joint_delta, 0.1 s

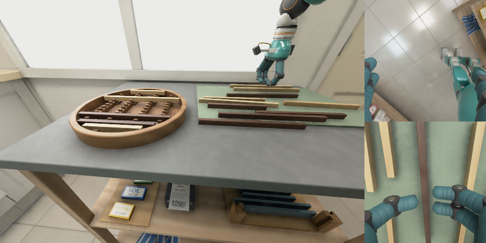R joints 96 118 -117 93 -72 64 -145, 271 -640 62, 0 0 -100, 67 -74 0, 17, tips 0 -17 130, 12 17 130, -12 17 131. L joints 61 101 -18 110 -64 114 -52, 321 403 312, 0 -1 -100, 0 -100 1, 126, tips 0 75 145, 12 -74 147, -12 -74 147. Torso joints 480. Base. Head -46 33. Camera 170 -64 196, 59 -61 -54, -72 -70 0

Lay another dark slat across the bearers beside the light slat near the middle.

R492491492499503484501501t500499500i500500500m500500500 L501499500500500501500500 B500500500 E500500
